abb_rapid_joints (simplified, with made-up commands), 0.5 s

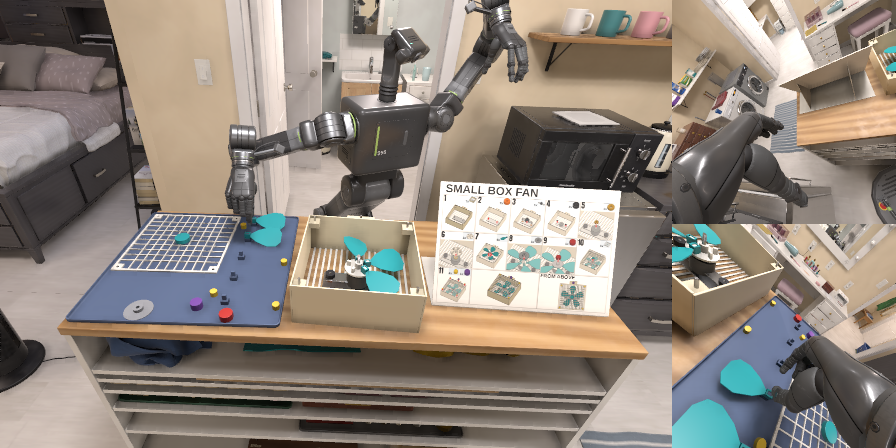R joints 130 128 -96 125 75 -85 14, 244 -546 95, 1 0 -100, 94 -34 1, 11, tips 15 28 124, 15 66 126, 7 43 74, -10 40 66, -21 39 60. L joints 17 136 47 105 133 -92 43, 261 239 442, 0 0 -100, -100 0 0, 96, tips 15 12 123, 21 -106 124, 4 -106 125, -13 -107 122, -28 -104 102. Torso joints 274. Base. Camera 1128 -680 640, -76 35 -55, 40 92 3
T_ROB_R: MoveAbsJ [130.0,128.2,-96.0,124.6,75.1,-85.1,13.7], v10, fine, tool0;
T_ROB_R: g_MoveTo 11.4;
T_ROB_R: Set_thumb [15.1,28.1,123.9];
T_ROB_R: Set_index [15.1,65.8,125.9];
T_ROB_R: Set_middle [6.5,43.2,74.5];
T_ROB_R: Set_ring [-9.8,40.1,66.1];
T_ROB_R: Set_little [-21.5,39.1,59.7];
T_ROB_L: MoveAbsJ [17.0,135.5,46.8,104.8,133.1,-91.5,42.8], v10, fine, tool0;
T_ROB_L: g_MoveTo 96.0;
T_ROB_L: Set_thumb [15.0,12.0,123.1];
T_ROB_L: Set_index [21.1,-105.7,124.2];
T_ROB_L: Set_middle [4.0,-106.2,125.3];
T_ROB_L: Set_ring [-12.6,-106.9,121.5];
T_ROB_L: Set_little [-28.2,-104.4,102.2];
Set_torso [274.0];
Set_base [0.0,0.0,0.0];

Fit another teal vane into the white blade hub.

T_ROB_R: MoveAbsJ [128.6,132.8,-100.2,125.2,70.0,-80.7,14.5], v80, fine, tool0;
T_ROB_R: g_MoveTo 11.6;
T_ROB_R: Set_thumb [15.1,28.2,123.9];
T_ROB_R: Set_index [15.0,65.6,125.8];
T_ROB_R: Set_middle [6.5,43.3,74.7];
T_ROB_R: Set_ring [-9.8,40.1,66.2];
T_ROB_R: Set_little [-20.8,39.2,59.2];
T_ROB_L: MoveAbsJ [17.0,135.6,46.8,104.7,133.1,-91.6,42.8], v10, fine, tool0;
